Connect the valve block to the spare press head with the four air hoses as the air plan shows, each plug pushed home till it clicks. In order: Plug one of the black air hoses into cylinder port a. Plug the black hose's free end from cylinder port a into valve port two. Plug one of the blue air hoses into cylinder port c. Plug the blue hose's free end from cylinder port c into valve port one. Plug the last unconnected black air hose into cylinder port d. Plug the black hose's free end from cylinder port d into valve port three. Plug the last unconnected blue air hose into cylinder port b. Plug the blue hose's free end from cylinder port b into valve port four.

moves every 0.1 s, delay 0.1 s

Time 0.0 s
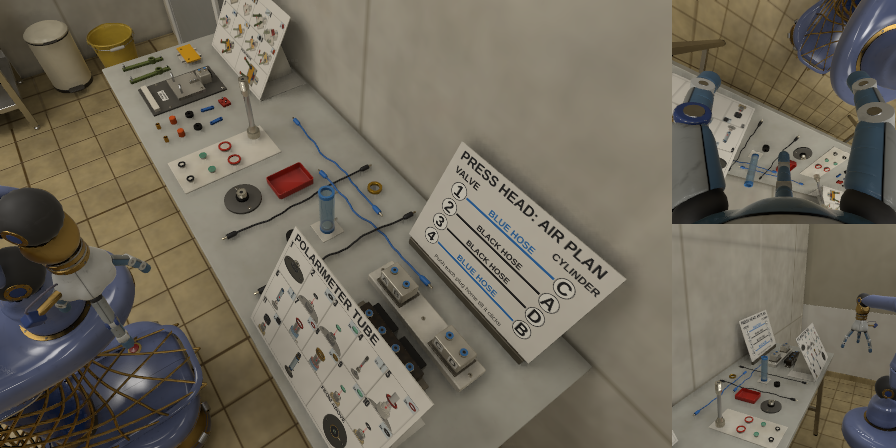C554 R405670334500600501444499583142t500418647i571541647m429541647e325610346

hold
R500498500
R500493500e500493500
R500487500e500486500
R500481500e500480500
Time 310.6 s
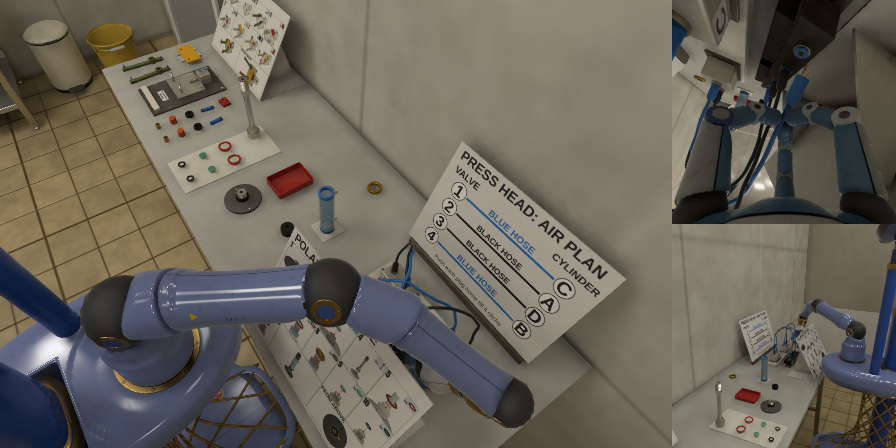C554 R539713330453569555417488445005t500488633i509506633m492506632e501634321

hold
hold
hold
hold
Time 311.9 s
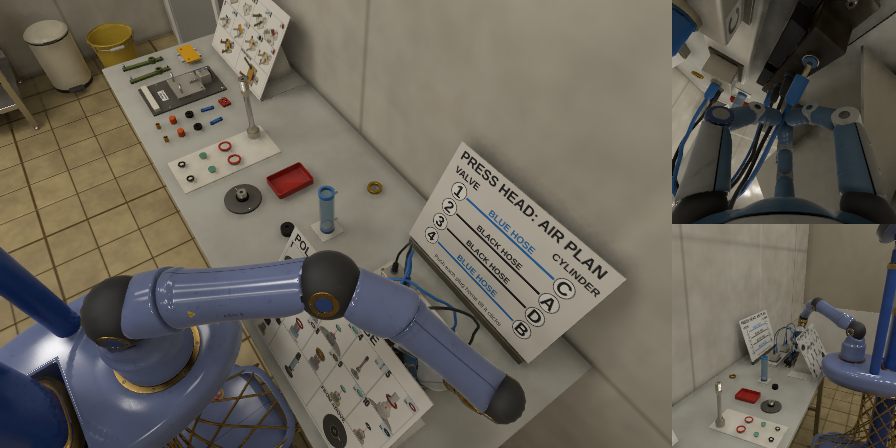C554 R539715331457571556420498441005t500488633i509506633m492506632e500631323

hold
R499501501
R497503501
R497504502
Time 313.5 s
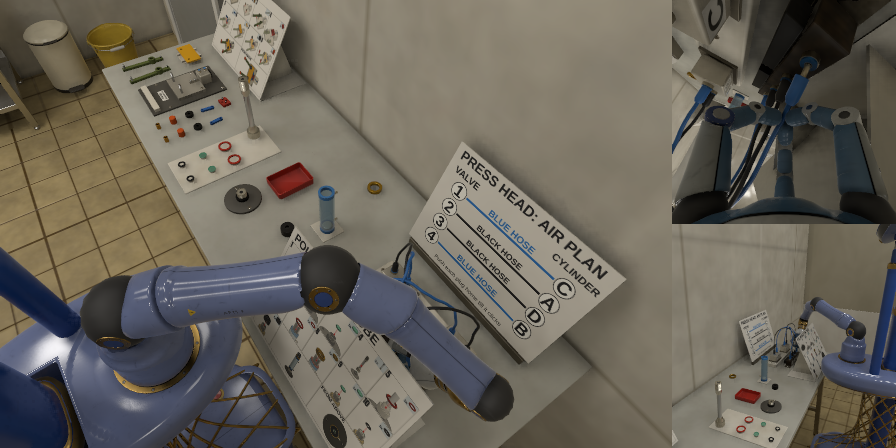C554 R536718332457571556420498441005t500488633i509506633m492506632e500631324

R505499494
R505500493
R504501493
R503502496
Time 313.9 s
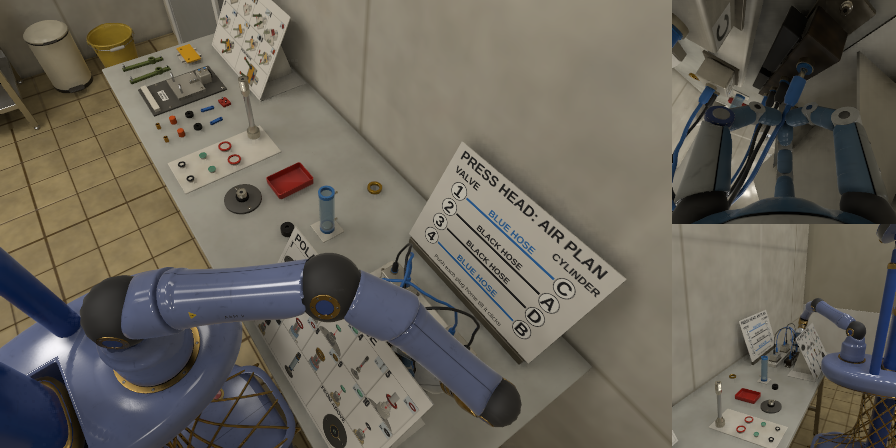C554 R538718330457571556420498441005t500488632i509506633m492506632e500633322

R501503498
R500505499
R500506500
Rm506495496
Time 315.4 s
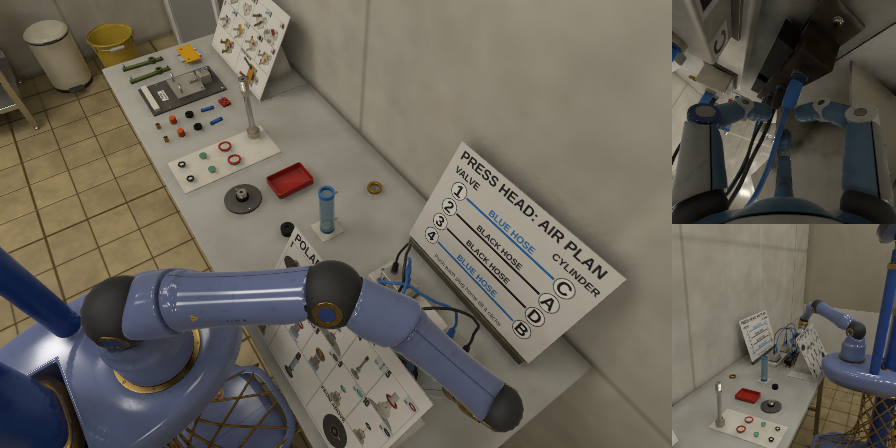C554 R539720329457571556420498441031t500476633i520512632m480511632e501635321

R500500500499500499500
R501500500490501492500
R502499500479501485500
R502498500474501482500
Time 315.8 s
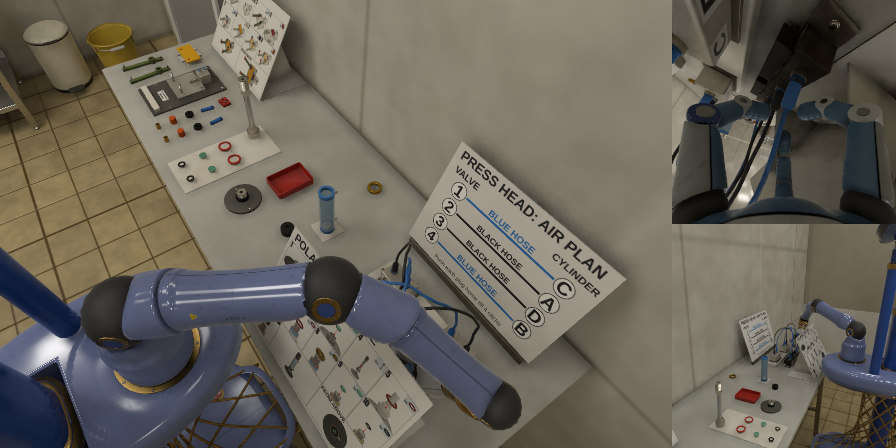C554 R540720329461576552419499441033t500475633i521512633m479512633e500631324

R502499500473501482500e475461552
R503500499473501482500
R502501500475500482500
R501505500481500486500
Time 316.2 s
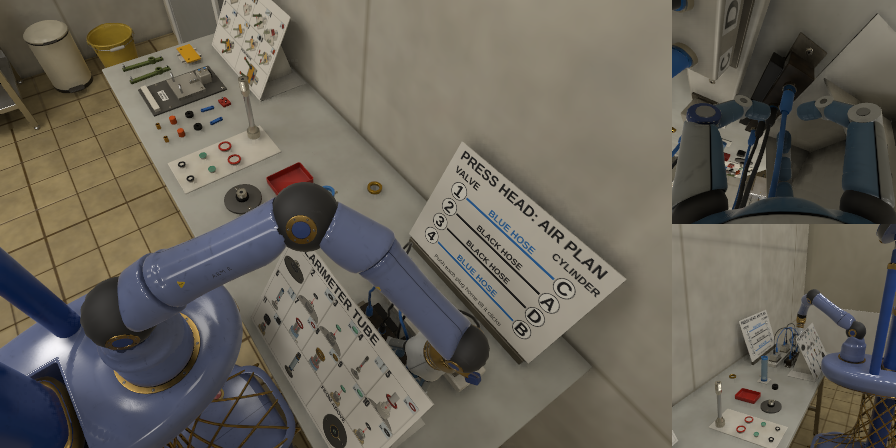C554 R541721327485597520417499444033t500475633i521512633m479512633e490615344

R501510500487500491500
R501515500493500496500
R500517501
R500511501
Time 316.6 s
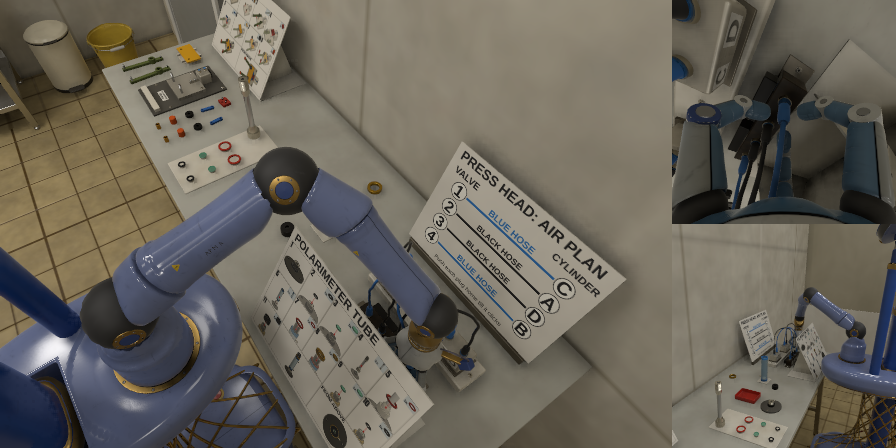C554 R542724327500600501417500444033t500475633i521512633m479512633e485612354

hold
R500500500
hold
R500500500
R497500502
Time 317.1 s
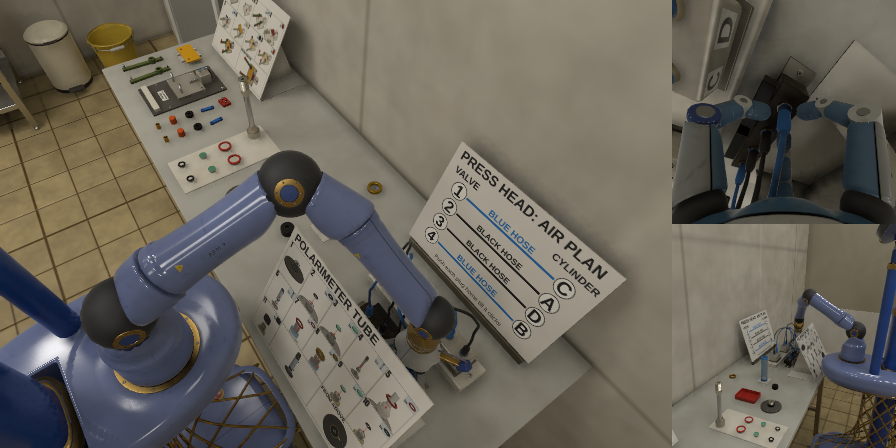C554 R542727327500600501417500444033t500475633i521512633m479512633e486614354

R494500503t500504500i497499500m503498500
R495500502t500506500i495498500m505497500
Ri495497500
Rt500504500i495497500m505497500
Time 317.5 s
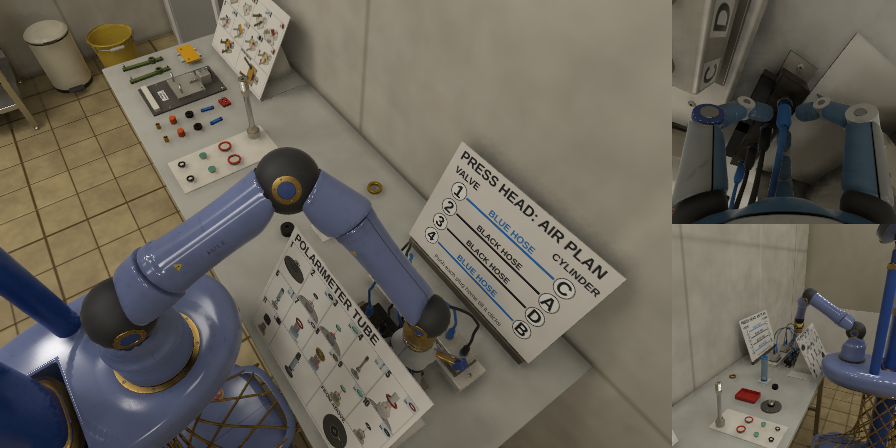C554 R540727328500600501417500444026t500479633i518511633m482510633e485613355

R500499500499500500500t500503500i495497500m505497500
Rt500503500i495497500m505497500
Rt500504500i495497500m505497500
Rt500504499i500500499m505497499
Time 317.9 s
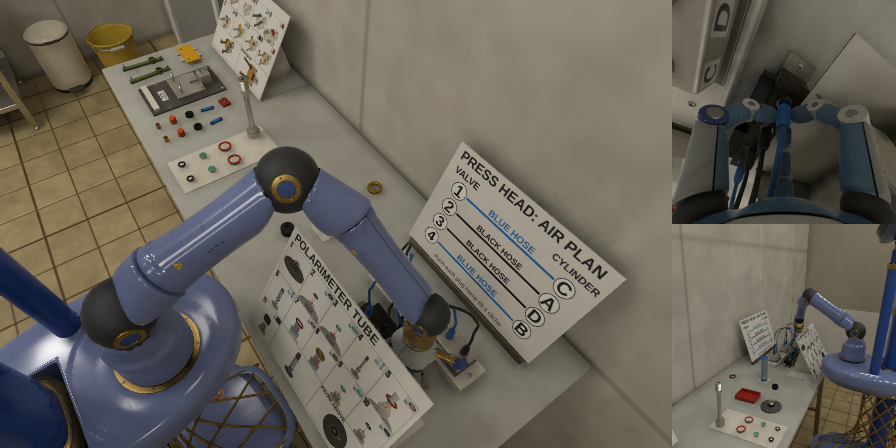C554 R541727327500600500417500444016t500483633i514508633m487507633e485613355

Rt500499500i500500499m505497500
Rm505497500
R499501500m505498500
R500502500t500501499i499499499m501500499
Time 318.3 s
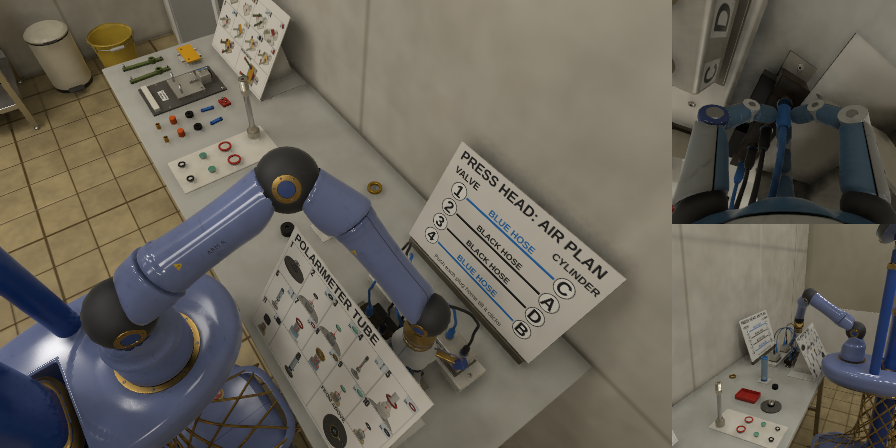C554 R540727327500600500417500444012t500483633i514508633m493504633e485613355

R500504500t500507496i492495494m507496493
R500506500t500511493i487492490m511494489
R500507500t500511493i485491489m512493489
R500508500t500512493i485489488m511493491
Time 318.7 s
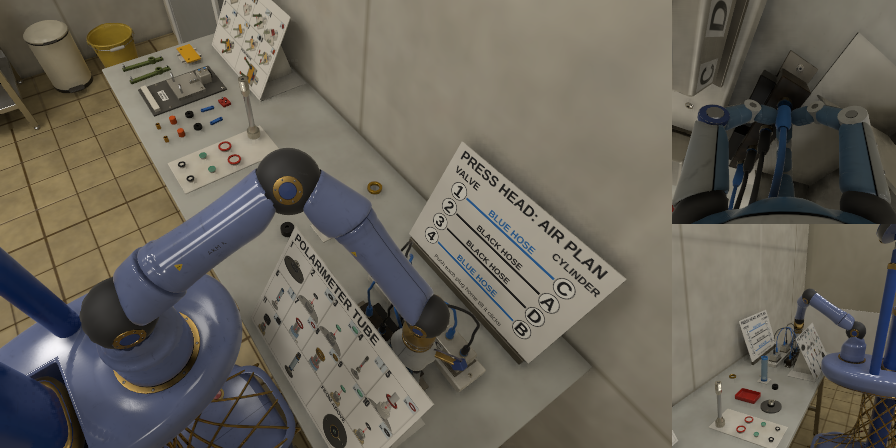C554 R540729328500600500417500444006t500485632i511509631m497502629e485614355

R501507498t500512493i489489490m511494491
R502507498t500511492i488489488m512494489
R502506498t500511493i487489488m513493488
R502505498t500496504i501497504m495503505
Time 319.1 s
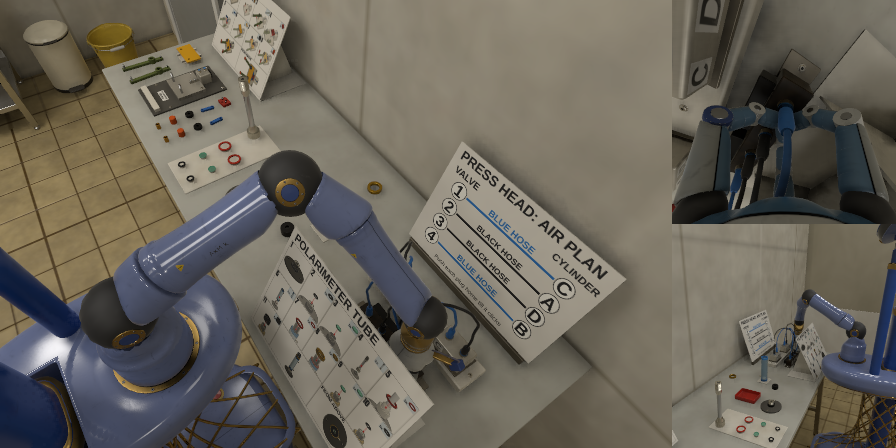C554 R540731328500600500417500444000t500489628i506508628m499501627e486615355

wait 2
R502504499i500496502
Ri500496502
R501504500i499495502
R501503501
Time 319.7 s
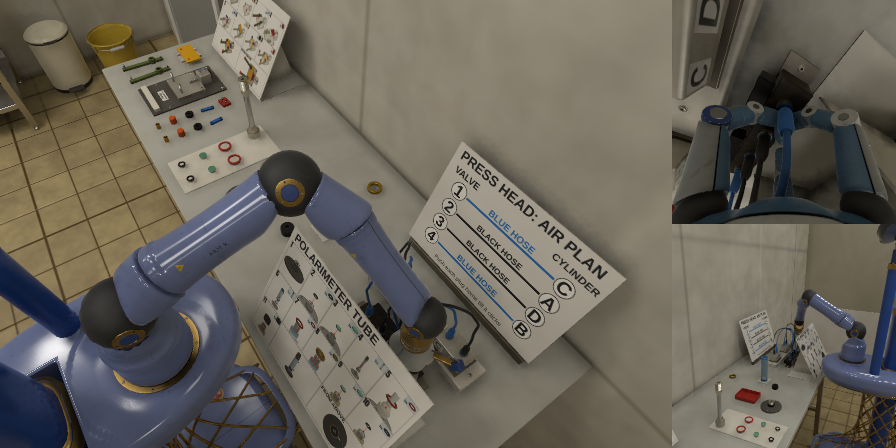C554 R540731328500600500417500444002t500487631i505507631m494501631e486615355

hold
Rt500502499i499495498m505499497
R502506501t500508495i491491491m513495490
R502507501t500514491i484487484m520491482
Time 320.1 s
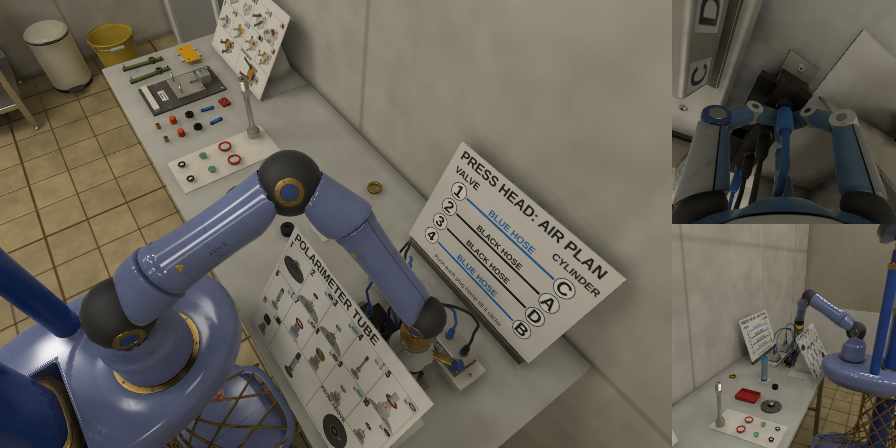C554 R540731328500600500417500444003t500487632i505507632m493502633e486615355

Rt500514491i483486483m520491481
R501505500t500512492i484487485m519492483
Rt500512492
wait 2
R501504501
R501503502
hold
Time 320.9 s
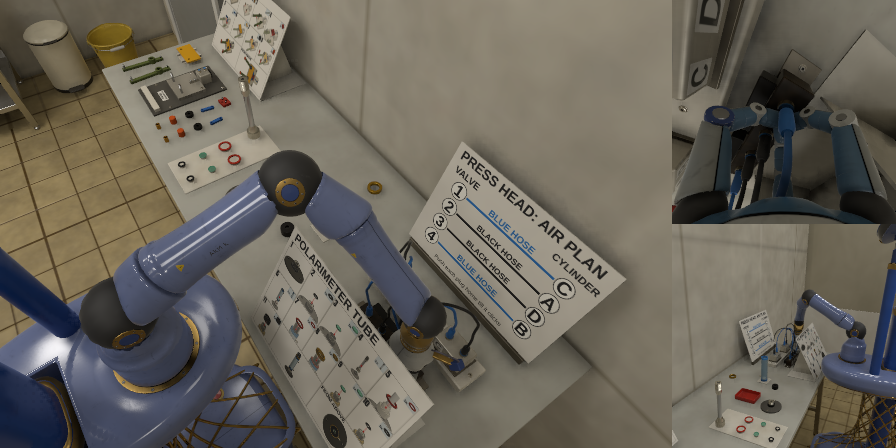C554 R540731328500600500417500444000t500490630i504506630m495500630e486615355

R501504501t500512492i484486484
R501506501t500497503i500496503m502502502
R501507501t500503500i497494498m507499497
R501508501t500508495i490490491m514495489
Rt500514491i484487484m520492481
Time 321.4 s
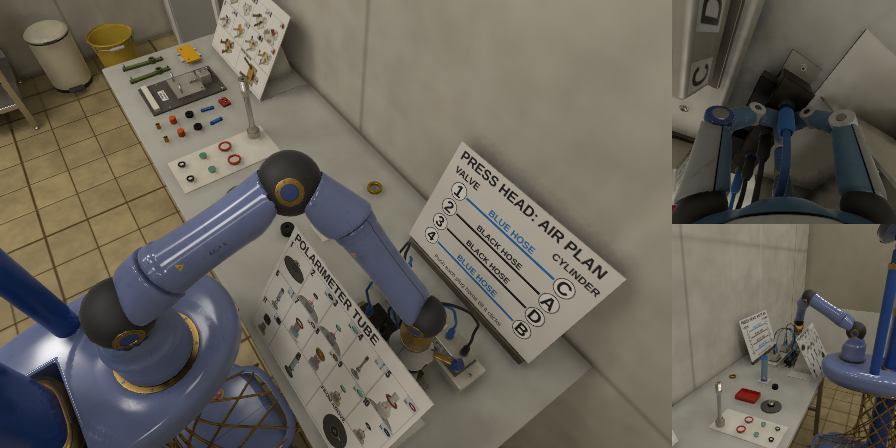C554 R540731328500600500417500444000t500489630i504506630m494500632e486615356

hold
hold
R501505501
R501503501
R501501501
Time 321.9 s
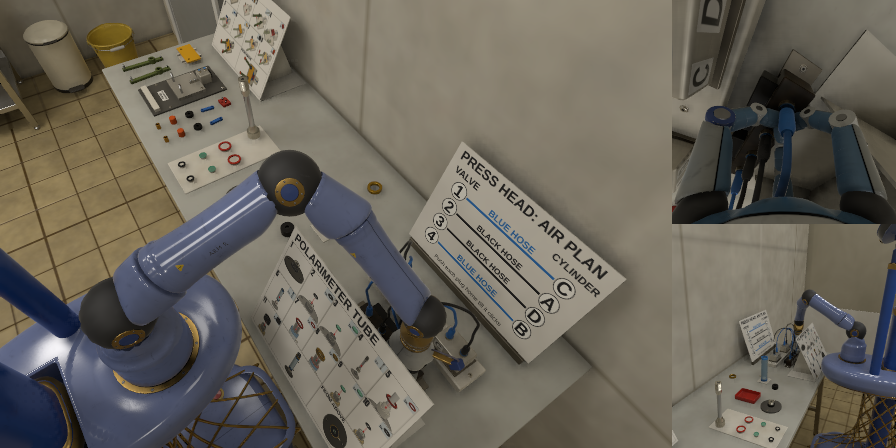C554 R540731328500600500417500444000t500491630i503507630m495500630e486615356

R501499501i484486484m520491482
R501498500t500497503i500495503m502502502
R501498500t500503499i497493497m507499496
R501498500t500509494i490489489m514495488
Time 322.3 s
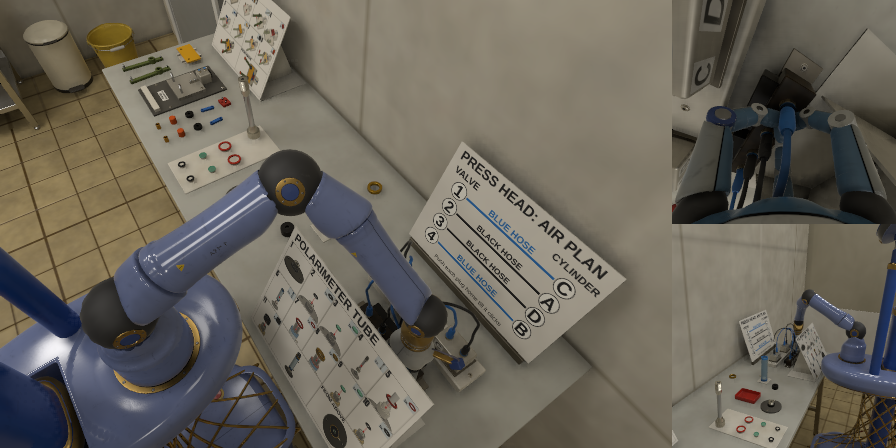C554 R540731329500600500417500444000t500491631i503506631m495500632e486615356

Rt500515488i483486480m521491478
hold
Rt500515489i483486482m521491480
Rt500514490i483487483m521491481
Rt500507494i491491489m513495488
Rt500495499i506500497m498504497
Rt500485501i517506501m486511500
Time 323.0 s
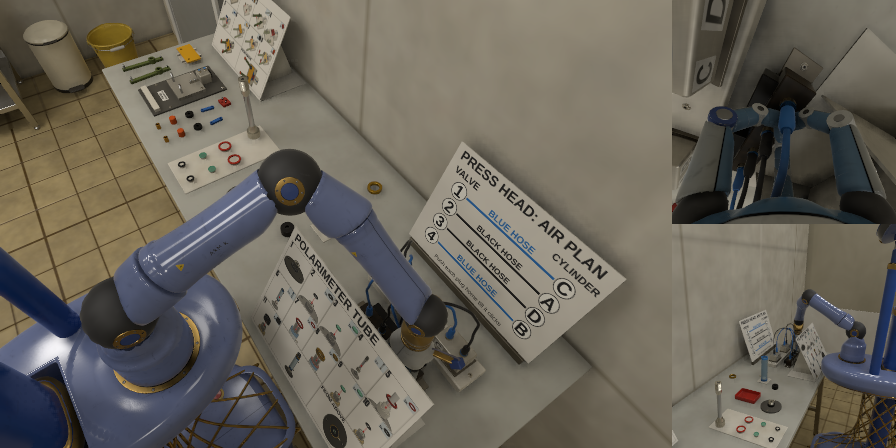C554 R540730329500600500417500444000t500491631i503506631m494500632e486615356

Rt500485502i517507502m485512501
Ri516506504
Ri512503503
Ri505500501
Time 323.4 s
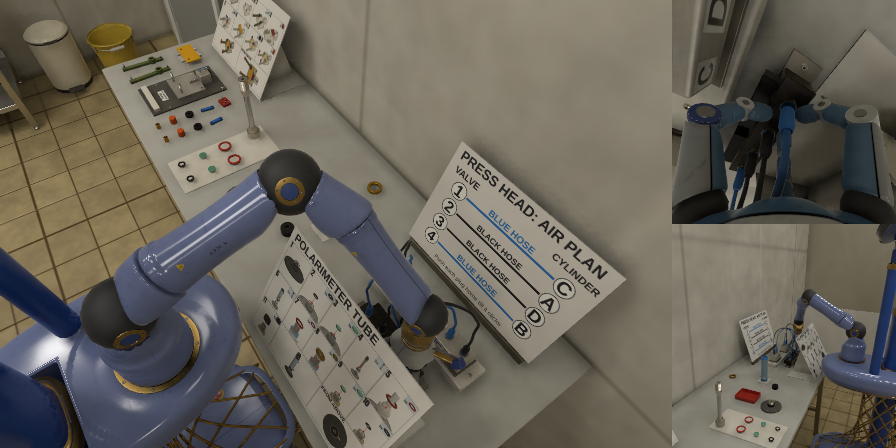C554 R540730329500600500417500444030t500477632i519513632m480511632e486615356

Rt500499500i501499500
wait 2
R500499500
R500498499
R502497498
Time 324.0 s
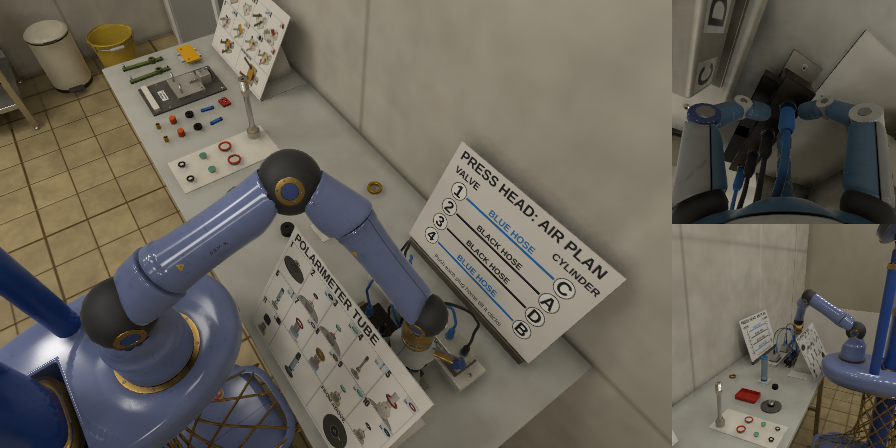C554 R540730329500600500417500444034t500475633i522512633m479512632e486615356

R503495496
R504494495
R503494495
hold
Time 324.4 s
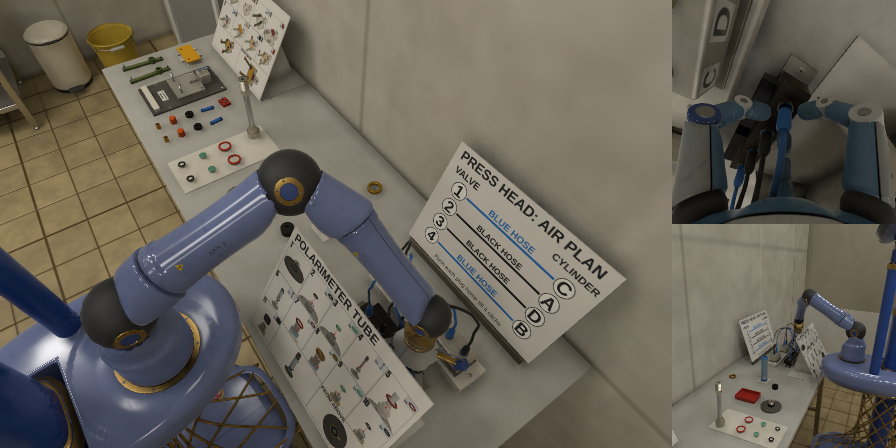C554 R542728327500600500417500444033t500475633i522512633m479512632e486614355

hold
hold
hold
R500500501t500503500i497499500m502499500
Rt500505500i495498500m504498500
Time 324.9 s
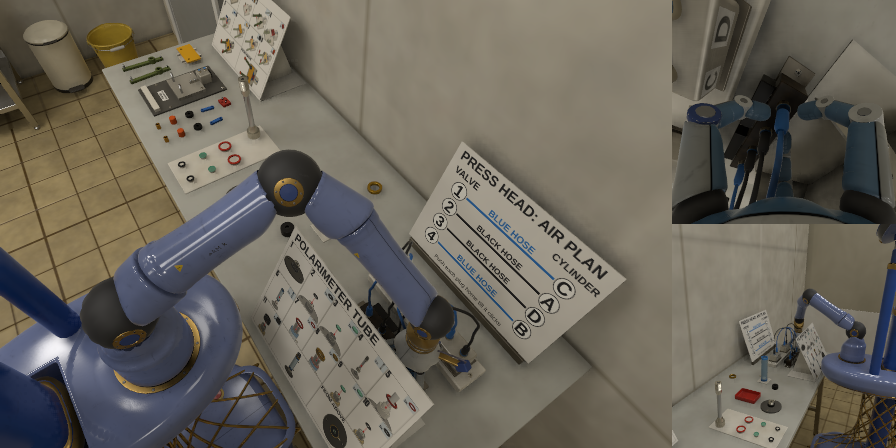C554 R542727326500600500417500444033t500475633i522512633m479512632e486614354

Rt500505500i495497500
Rt500504500i495497500m504498500
Rt500503500i495497499m504497500
Rt500503500i495497500m504497500
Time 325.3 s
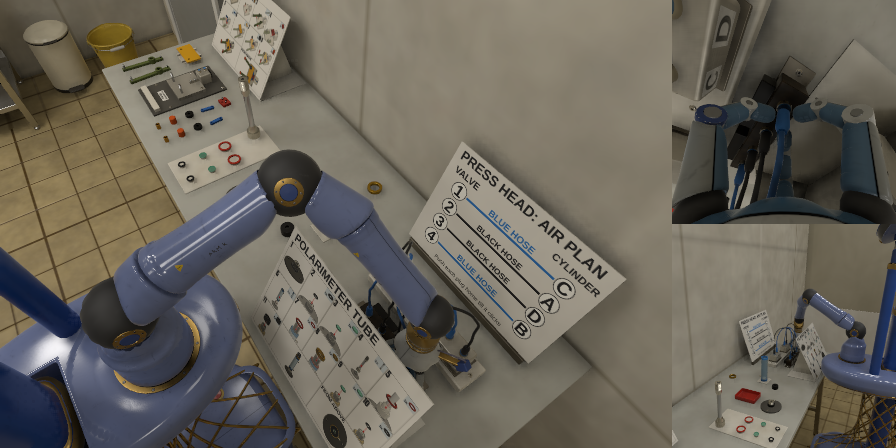C554 R542727327500600500417500444022t500481633i516510633m483510632e486614354

Rt500503500i495497500m504497500
Rt500504500m504498500
Rt500504500i495497500m504498500
Rt500499500i500500499m504498500
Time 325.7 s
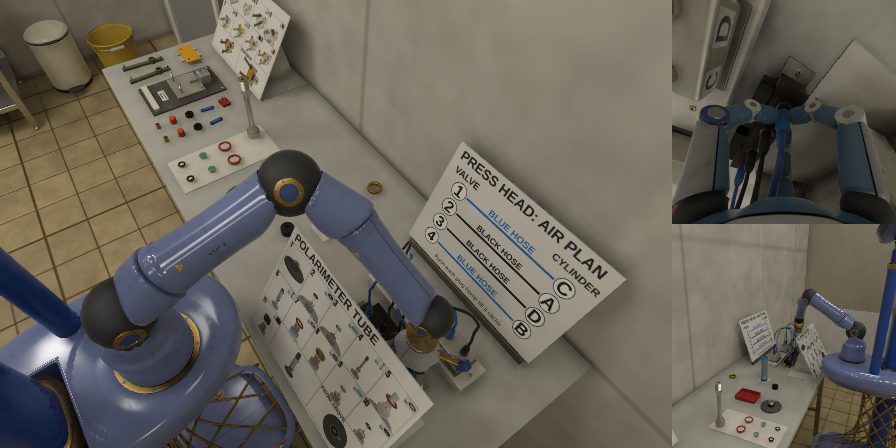C554 R542727327500600500417500444013t500484633i512507633m488507632e486614354

Rt500500499i499499499m501500500
Rt500506496i491495493m508495494
Rt500512492i485491487m513492488
R500501500t500512492i484491487m514492488
R500503500t500511493
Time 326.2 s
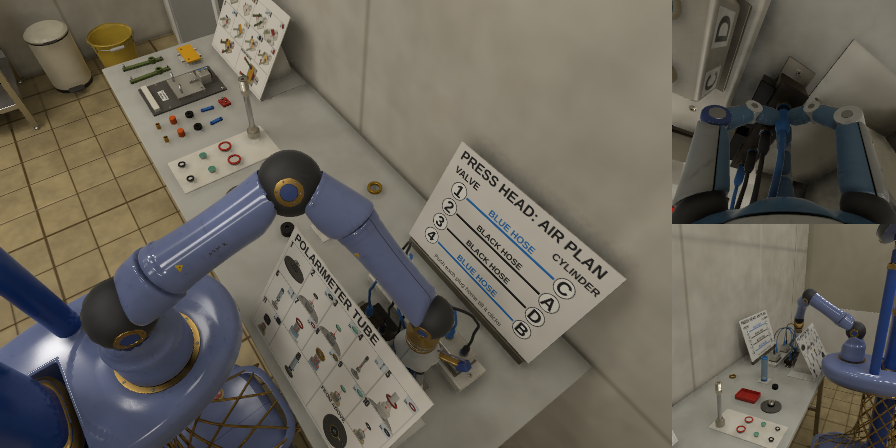C554 R542728327500600500417500444009t500486632i511506632m490506631e486614354

R500505501
R500508501t500512493i483490486m515491488
R500510501t500513491i481489484m516490486
R500511501t500515490i479488482m518489484
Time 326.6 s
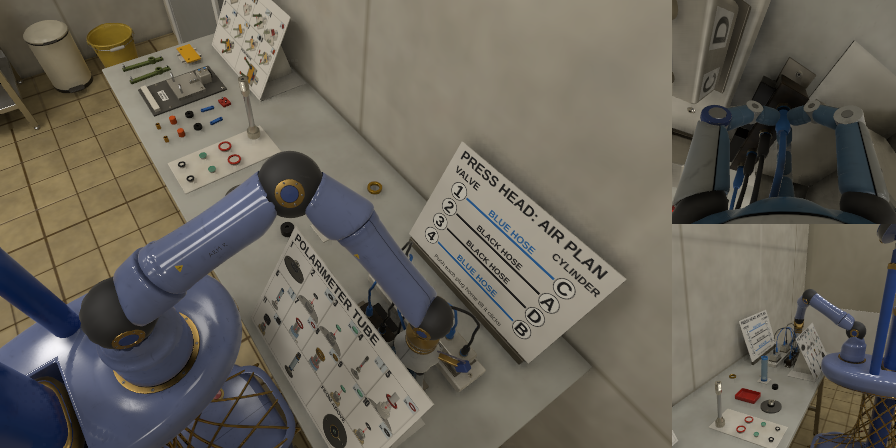C554 R542729326500600500417500444009t500486631i511506632m490506631e486615354

R500510501
R500511501
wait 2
R500507500
R501504499
